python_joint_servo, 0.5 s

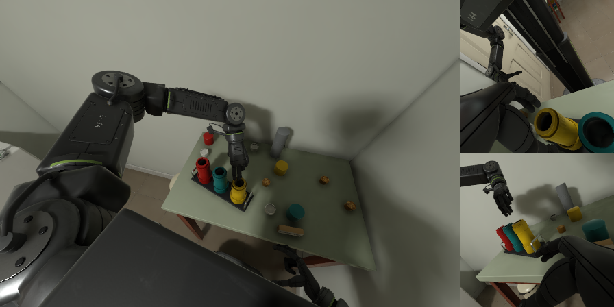R joints -50 14 4 124 94 -55 -21, 198 -88 102, -17 92 -34, 98 18 0, 77, tips 13 -6 105, 20 84 105, 5 84 105, -8 34 55, -18 32 50. L joints 93 41 -113 98 129 -72 -102, 410 136 192, 0 0 -100, 82 57 0, 59, tips 13 -3 104, 20 -75 105, 5 -75 105, -8 -34 55, -18 -33 49. Torso joints 872. Base. Head 23 52. Camera 121 30 676, 57 24 -78, 39 -92 0
right.servo_j([-0.878, 0.244, 0.075, 2.166, 1.647, -0.952, -0.370])
right.gripper.move(0.077)
right.move_thumb(0.013, -0.006, 0.105)
right.move_index(0.020, 0.084, 0.105)
right.move_middle(0.005, 0.084, 0.105)
right.move_ring(-0.008, 0.034, 0.055)
right.move_little(-0.018, 0.032, 0.050)
left.servo_j([1.631, 0.712, -1.980, 1.702, 2.249, -1.263, -1.787])
left.gripper.move(0.059)
left.move_thumb(0.013, -0.003, 0.104)
left.move_index(0.020, -0.075, 0.105)
left.move_middle(0.005, -0.075, 0.105)
left.move_ring(-0.008, -0.034, 0.055)
left.move_little(-0.018, -0.033, 0.049)
torso.move(0.872)
base.move(0.000, 0.000, 0.000)
head.move(0.400, 0.900)

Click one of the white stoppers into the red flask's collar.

right.servo_j([-0.879, 0.244, 0.075, 2.168, 1.646, -0.951, -0.368])
right.move_thumb(0.013, -0.006, 0.104)
right.move_ring(-0.008, 0.034, 0.054)
left.servo_j([1.595, 0.891, -1.983, 1.598, 2.284, -1.147, -1.673])
left.move_thumb(0.012, -0.003, 0.104)
left.move_little(-0.018, -0.033, 0.050)
